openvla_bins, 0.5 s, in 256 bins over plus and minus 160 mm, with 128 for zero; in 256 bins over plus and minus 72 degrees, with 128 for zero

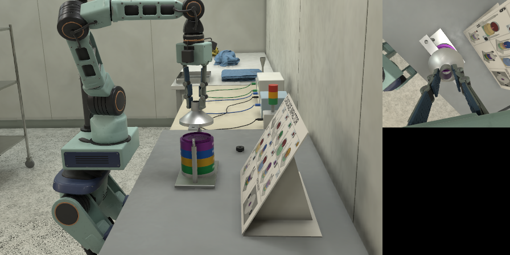R 15 -80 1462, 4 96 27, 87 10 -48, 31. Base. Camera 1442, -4 -96 -28

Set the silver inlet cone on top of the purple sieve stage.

128 142 139 128 128 128 41 128 128 128
